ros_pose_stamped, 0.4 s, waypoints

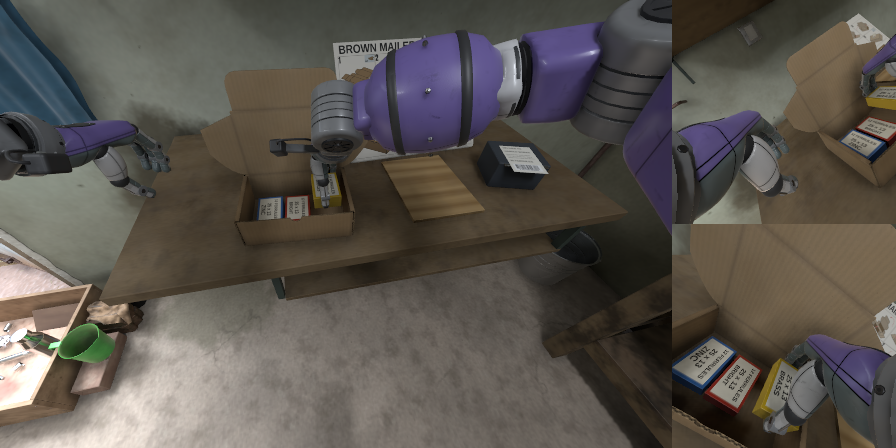R 598 -70 904, 0 0 -100, 100 -7 0, 77, tips 15 1 125, 21 93 126, 4 94 125, -12 94 122. L 574 216 989, 25 -13 -96, -92 27 -27, 36, tips 15 -21 124, 21 -72 125, 4 -72 125, -12 -73 121. Base. Camera 181 -15 1248, 66 -13 -74, -19 -98 0
right_pose: {position: {x: 0.5983, y: -0.0701, z: 0.9039}, orientation: {x: -0.731, y: -0.683, z: -0.001, w: 0.001}}
right_gripper: {position: 0.0769}
right_thumb: {thumb_x: 0.0147, thumb_y: 0.0013, thumb_z: 0.1246}
right_index: {index_x: 0.0214, index_y: 0.0927, index_z: 0.1257}
right_middle: {middle_x: 0.0040, middle_y: 0.0938, middle_z: 0.1255}
right_ring: {ring_x: -0.0119, ring_y: 0.0942, ring_z: 0.1217}
left_pose: {position: {x: 0.5736, y: 0.2163, z: 0.9892}, orientation: {x: -0.591, y: 0.794, z: -0.126, w: 0.062}}
left_gripper: {position: 0.0357}
left_thumb: {thumb_x: 0.0150, thumb_y: -0.0214, thumb_z: 0.1242}
left_index: {index_x: 0.0211, index_y: -0.0719, index_z: 0.1252}
left_middle: {middle_x: 0.0041, middle_y: -0.0723, middle_z: 0.1253}
left_ring: {ring_x: -0.0123, ring_y: -0.0729, ring_z: 0.1213}
base: {forward: 0.0000, left: 0.0000, turn_left: 0.000}

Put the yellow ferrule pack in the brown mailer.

right_pose: {position: {x: 0.5984, y: -0.0701, z: 0.8467}, orientation: {x: -0.731, y: -0.683, z: -0.001, w: 0.001}}
right_gripper: {position: 0.0630}
right_thumb: {thumb_x: 0.0145, thumb_y: 0.0238, thumb_z: 0.1245}
right_index: {index_x: 0.0208, index_y: 0.0794, index_z: 0.1263}
right_middle: {middle_x: 0.0037, middle_y: 0.0891, middle_z: 0.1246}
right_ring: {ring_x: -0.0125, ring_y: 0.0911, ring_z: 0.1217}
left_pose: {position: {x: 0.5738, y: 0.2164, z: 0.9891}, orientation: {x: -0.591, y: 0.794, z: -0.126, w: 0.062}}
left_gripper: {position: 0.0356}
left_thumb: {thumb_x: 0.0150, thumb_y: -0.0221, thumb_z: 0.1243}
left_index: {index_x: 0.0211, index_y: -0.0714, index_z: 0.1253}
left_middle: {middle_x: 0.0041, middle_y: -0.0720, middle_z: 0.1253}
left_ring: {ring_x: -0.0124, ring_y: -0.0731, ring_z: 0.1211}
base: {forward: -0.0003, left: 0.0003, turn_left: 0.000}
